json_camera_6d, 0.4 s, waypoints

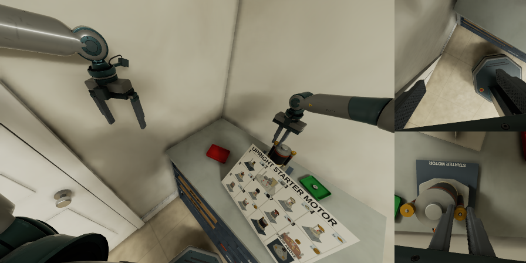R 447 60 739, 0 74 68, -58 -55 60, 21. L -274 -34 512, 0 74 68, 98 14 -16, 128. Base. Camera 1611, 0 -73 -68
{"right": {"position": [0.447, 0.060, 0.739], "rotation": [-0.813, 0.394, -0.429, -0.583, -0.551, 0.598], "gripper": 0.021}, "left": {"position": [-0.274, -0.034, 0.512], "rotation": [0.213, -0.662, 0.719, 0.977, 0.143, -0.158], "gripper": 0.128}, "base": [0.000, 0.000, 0.000]}

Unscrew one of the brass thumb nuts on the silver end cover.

{"right": {"position": [0.448, 0.060, 0.739], "rotation": [0.154, 0.668, -0.728, -0.988, 0.105, -0.113], "gripper": 0.000}, "left": {"position": [-0.274, -0.035, 0.512], "rotation": [0.213, -0.662, 0.718, 0.977, 0.143, -0.158], "gripper": 0.128}, "base": [0.000, 0.000, 0.000]}
